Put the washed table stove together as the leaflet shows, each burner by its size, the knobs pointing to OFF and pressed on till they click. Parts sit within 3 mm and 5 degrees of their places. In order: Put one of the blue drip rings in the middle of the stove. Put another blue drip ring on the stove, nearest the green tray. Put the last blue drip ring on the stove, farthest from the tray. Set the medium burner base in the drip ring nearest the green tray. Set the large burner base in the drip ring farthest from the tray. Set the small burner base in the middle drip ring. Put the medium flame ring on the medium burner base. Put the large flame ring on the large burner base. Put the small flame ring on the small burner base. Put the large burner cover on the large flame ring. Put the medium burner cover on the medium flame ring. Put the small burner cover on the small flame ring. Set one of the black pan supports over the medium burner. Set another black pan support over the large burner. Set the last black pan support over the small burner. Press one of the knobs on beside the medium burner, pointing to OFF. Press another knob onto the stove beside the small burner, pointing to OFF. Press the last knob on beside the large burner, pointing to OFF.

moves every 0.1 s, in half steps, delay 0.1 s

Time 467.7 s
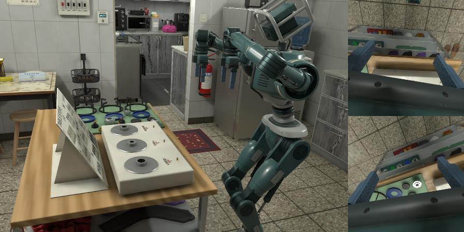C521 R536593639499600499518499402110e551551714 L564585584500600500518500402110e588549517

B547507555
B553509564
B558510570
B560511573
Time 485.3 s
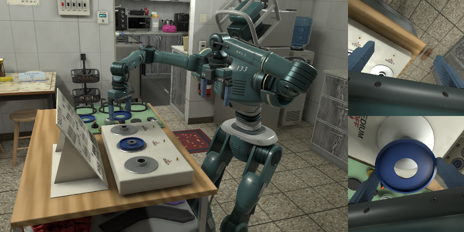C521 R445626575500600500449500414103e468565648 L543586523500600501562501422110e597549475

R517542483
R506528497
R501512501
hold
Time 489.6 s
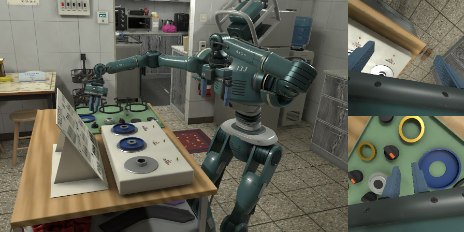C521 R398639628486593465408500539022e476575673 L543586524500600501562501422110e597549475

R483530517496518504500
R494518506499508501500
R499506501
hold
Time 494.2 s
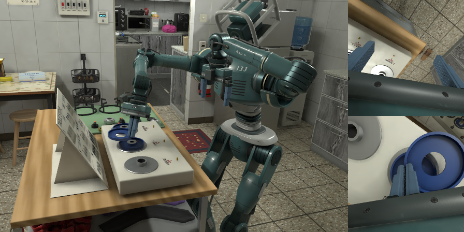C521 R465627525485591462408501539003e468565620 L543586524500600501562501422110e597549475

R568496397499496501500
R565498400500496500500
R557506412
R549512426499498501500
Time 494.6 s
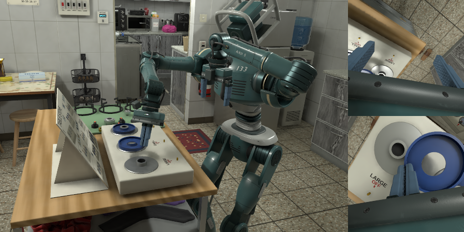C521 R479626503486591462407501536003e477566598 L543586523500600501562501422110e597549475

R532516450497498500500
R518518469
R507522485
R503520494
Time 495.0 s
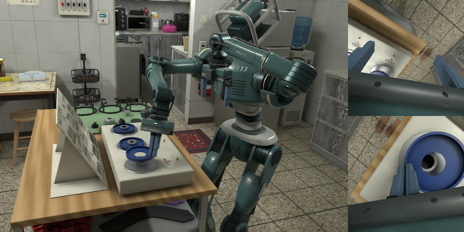C521 R488629491487591461406502535003e484569586 L543586523500600501562501422110e597549475

R500512500
R500504500
hold
hold
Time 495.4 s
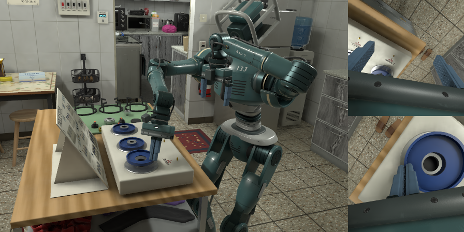C521 R488632490487591461406502535003e485571585 L543586524500600501562501422110e597549475

hold
R503500500
R504500499499500499500
R503504497
R501506499499500499500
R500510500
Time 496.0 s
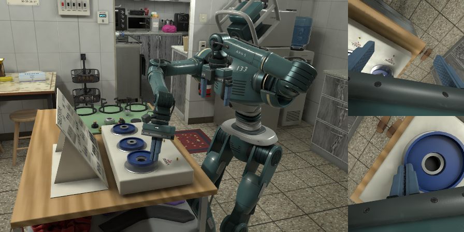C521 R488633490488591460406503535003e485572585 L543586524500600501562501422110e597549475

R500510500
R500512500
R500512500
R500512500
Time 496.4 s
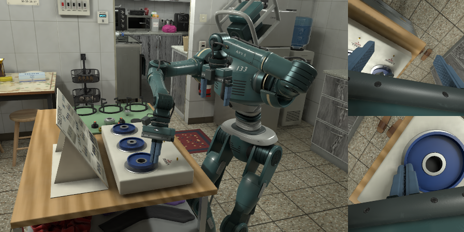C521 R489635489488591460406503535003e485573585 L543586524500600501562501422110e597549475

R500510500
hold
hold
hold
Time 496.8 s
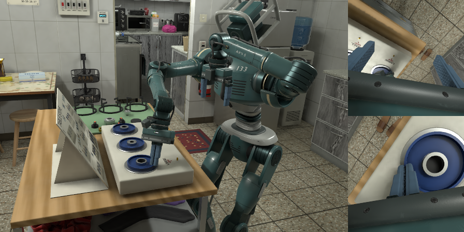C521 R489637489488591460406503535003e485574585 L543586524500600501562501422110e597549475

R500500500500500500519
hold
hold
hold
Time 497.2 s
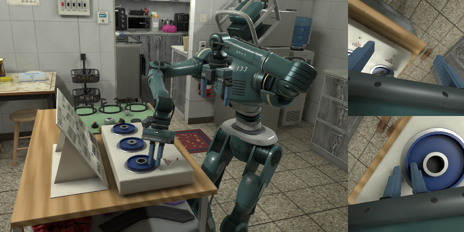C521 R489637489488591460406503535022e485574585 L543586524500600501562501422110e597549475

hold
hold
R500482508500496500500
R499466523500492500500
R499466554503484500500
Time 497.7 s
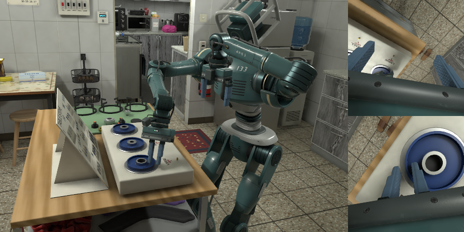C521 R489634491489591460406503533022e484573586 L543586523500600501562501422110e597549475

R496476586507476499506e453470572
R496488612507472499500
R495498626507470499514
R496506633509468497500
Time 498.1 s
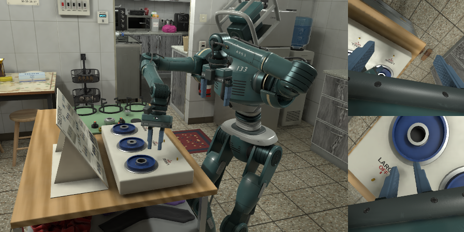C521 R488630510496592462401502516032e475567601 L543586523500600501562501422110e597549475

R495508634510466499507
R495510634510466499500
R496510633508466500508
R496510633510468502500e495502617
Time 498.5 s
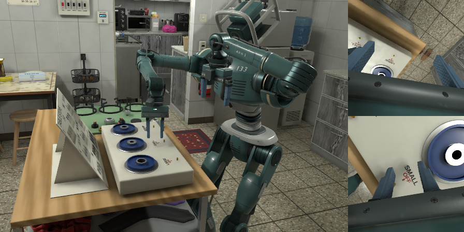C521 R486631539504594467400502492047e467567626 L543586523500600501562501422110e597549475

R495510634510468502507e507498615
R495510631510466502500
R495510634510466502500
R494510633508466503500
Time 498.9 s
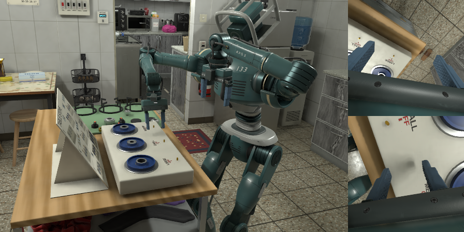C521 R485633567509596475405500468058e468568652 L543586523500600501562501422110e597549475

R494510636508466503500
R494510633508468503500
R494510633507468504500
R492512634507466504500
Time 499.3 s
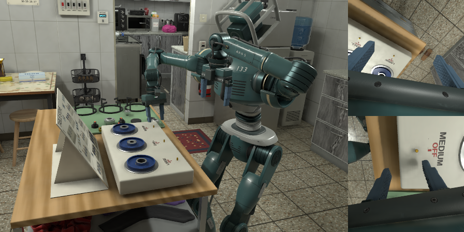C521 R484635596511598482416500446058e479572678 L543586523500600501562501422110e597549475

R492516629507468504500
R493524614507470504500
R495530593506474503500
R496534562504482502500
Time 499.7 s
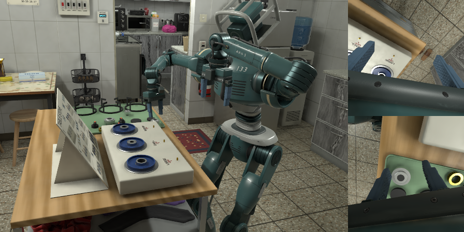C521 R482640622511599488430499428058e498577698 L543586524500600501562501422110e597549475

R498534532503490503500
R498522513
R500508503
hold
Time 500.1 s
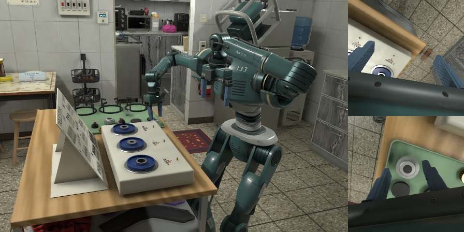C521 R482645628510599490435499424058e504577702 L543586523500600501562501422110e597549475

hold
R496514501501500499500
R493528501
R496532501501500499500
R499528501
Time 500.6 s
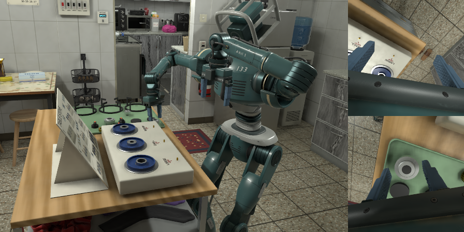C521 R481648628511599491435500424058e503577701 L543586524500600501562501422110e597549475

R500518500
hold
hold
R500500500500500500479
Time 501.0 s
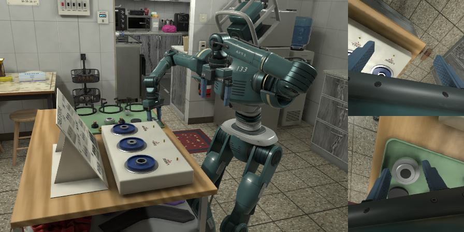C521 R481652628511599491435501424058e501577701 L543586524500600501562501422110e597549475

hold
hold
hold
hold
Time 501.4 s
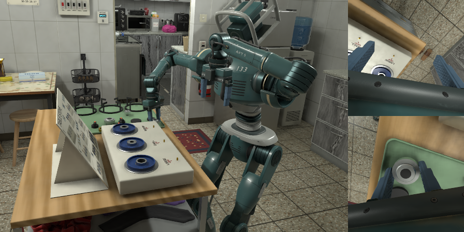C521 R481652628511599491435501424046e501577701 L543586524500600501562501422110e597549475

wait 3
R499482499
R496462496
R481448480
R463446461
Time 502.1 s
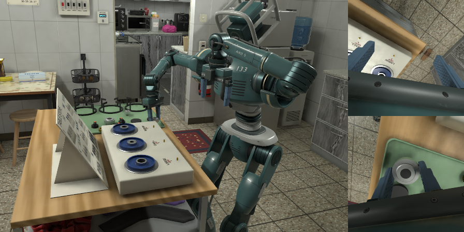C521 R480650628511599491435500424046e502577701 L543586524500600501562501422110e597549475

R442450442
R430456426
R432462413e420472419 Le500498500
R439464406
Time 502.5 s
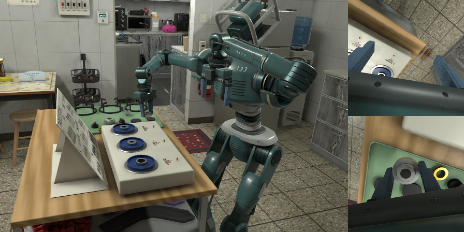C521 R469637616511599491435501424046e489575691 L543586524500600501562501422110e597549475

R445462404500500503500
R453466398
R457468397
R462470399
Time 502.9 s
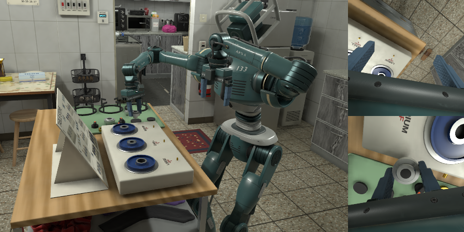C521 R457629595511599492435501424046e475569671 L543586524500600501562501422110e597549475

R470482413
R476494429e482488429
R481504451
R489512471
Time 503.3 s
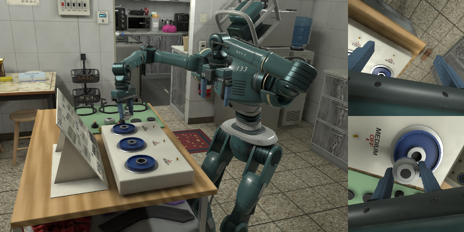C521 R450625576511599492435501424046e468565652 L543586523500600501562501422110e597548475

R495520489
R499520496
R499512499
R500504500
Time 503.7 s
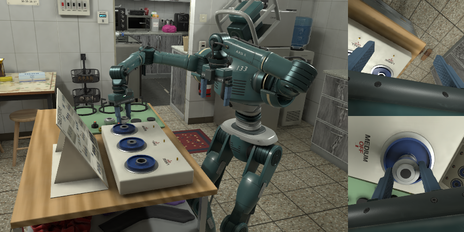C521 R449629572511599491435500424046e467566648 L543586524500600501562501422110e597548475

hold
hold
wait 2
R500502500
R500506500
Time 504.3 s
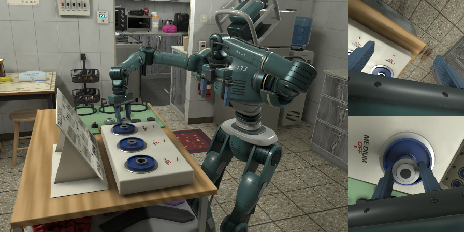C521 R449629572511599491435500424046e467567647 L543586524500600501562501422110e597548475

R501510499
R501510499
R500510500
R500510500
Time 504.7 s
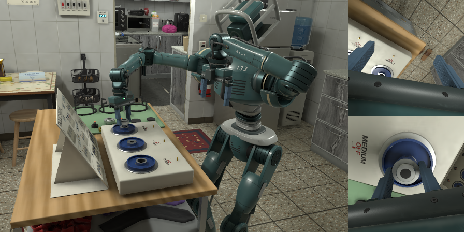C521 R449631572511599491435501424046e467567647 L543586523500600501562501422110e597548475

R500512500
R500510500
R500510500
R500510500
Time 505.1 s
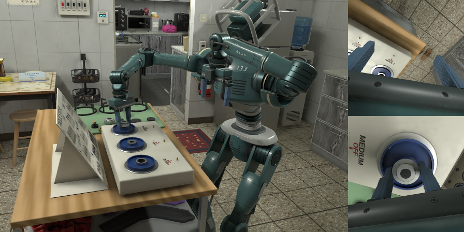C521 R449634572511599491435500424046e467568647 L543586524500600501562501422110e597548475

R500508500
hold
hold
hold
R500500500500500500513
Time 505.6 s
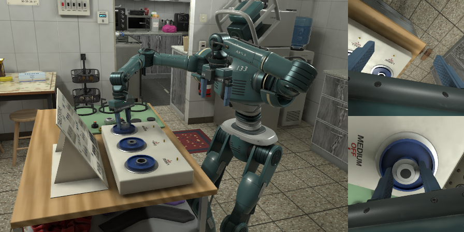C521 R449635572511599491435500424046e467569647 L543586524500600501562501422110e597548475

hold
hold
hold
hold
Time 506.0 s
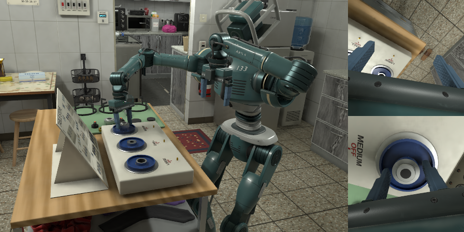C521 R449635572511599491435500424059e467569647 L543586524500600501562501422110e597548475

hold
R500480500
R497460506
R482460533499500499500
R464472567496500496506
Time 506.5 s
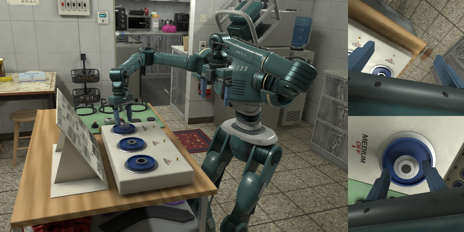C521 R448630573511599491436500424059e467568648 L543586523500600501562501422110e597548475

R452492595496500493500
R446508606496500493508e519510567
R443520612494500494500e521510563
R442524610494500494500
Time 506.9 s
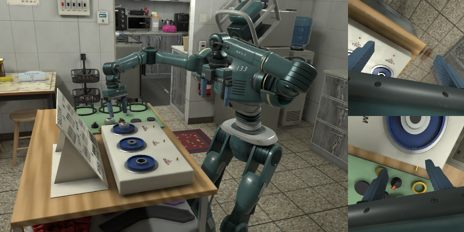C521 R438629594515598488435501424069e471569661 L543586524500600501562501422110e597548475

R443530609494500494500
R446534603494500494500
R452538592496500496500
R461540573497500497500
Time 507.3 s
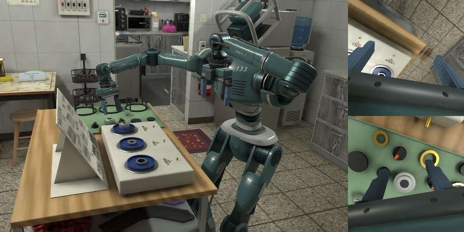C521 R426636617520597483435500424069e474572670 L543586524500600501562501422110e597549475

R476540547
R488536522500500500500
R497522506
R499508501500500500500
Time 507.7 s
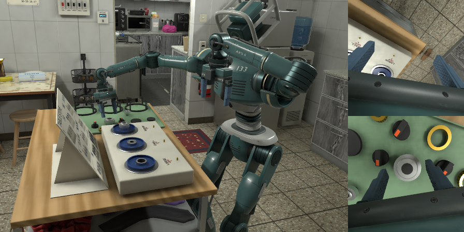C521 R421644625521596482436500424069e474575671 L543586524500600501562501422110e597549475

hold
hold
R501514499
R499530499
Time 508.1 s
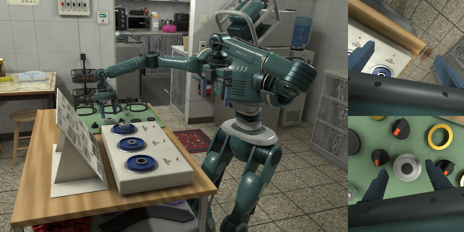C521 R421644625521596482436500424069e474576670 L543586524500600501562501422110e597549475

R500538500501502499500
R500532500
R500518500500500500500
R500506500
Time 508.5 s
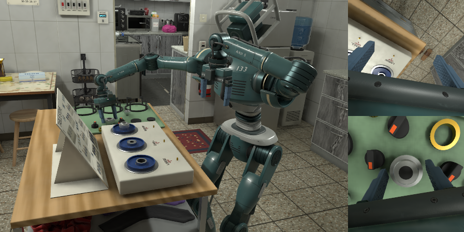C521 R421651625521596483435501424069e474578669 L543586524500600501562501422110e597549475

hold
R500500500500500500479
hold
hold
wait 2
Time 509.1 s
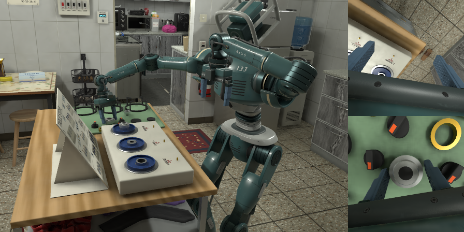C521 R421652625521596483435501424060e474578669 L543586524500600501562501422110e597549475

hold
hold
hold
R500478500500502500500
R502454496500506500500
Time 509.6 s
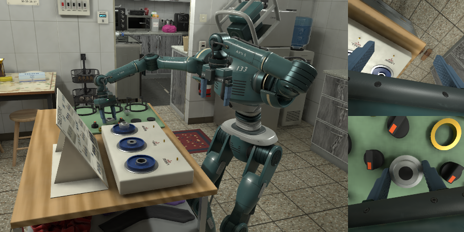C521 R421651625521596483435501424057e474578669 L543586524500600501562501422110e597549475

R508430479500512500500e507472516
R515416461500516500500e507468510
R527418433500520500500e504470504
R539430410500524500500
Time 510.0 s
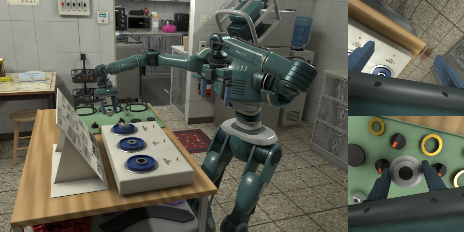C521 R423636619519596480428500431057e475573671 L543586524500600501562501422110e597548475

R544442392500524500500
R547458387500524500500
R548472382499526499500
R548478382499526499500
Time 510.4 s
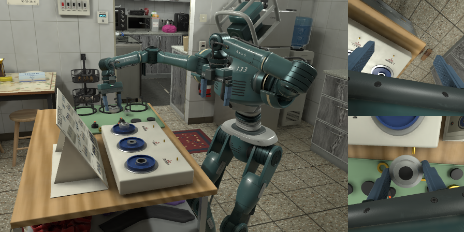C521 R433625596515596477416500445057e473569668 L543586523500600501562501422110e597549475

R551484380500526500500
R551488380500524500500e481480430
R550492381500524500500e484480425
R550496381500526500500e487484416
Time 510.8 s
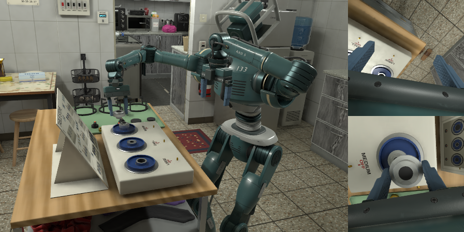C521 R444621570511596475408501462057e469566655 L543586524500600501562501422110e597549475

R550500381500526500500e491486409
R550500378500526500500e498484405
R548500380499524501500
R548498380499524501500
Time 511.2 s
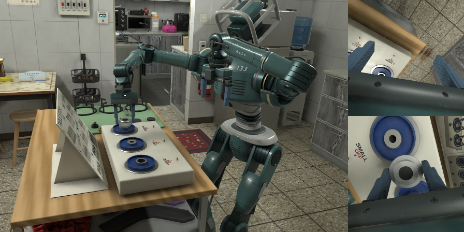C521 R455621544506596474402501480057e467562635 L543586524500600501562501422110e597548475

R550498381500526500500
R548498382500526500500
R547500381499526501500
R548504382499524501500
